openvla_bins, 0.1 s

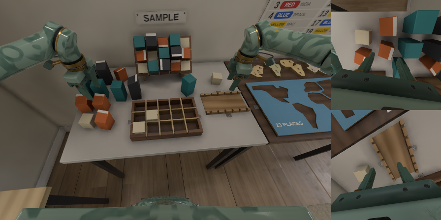R 304 -127 609, 0 57 82, -15 81 -56, 61. L -299 -80 547, -1 57 82, 14 -81 57, 62. Base. Camera 528, 0 -57 -82

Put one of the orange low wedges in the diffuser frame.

128 128 128 128 128 128 142 128 134 136 128 128 128 143 128 128 128
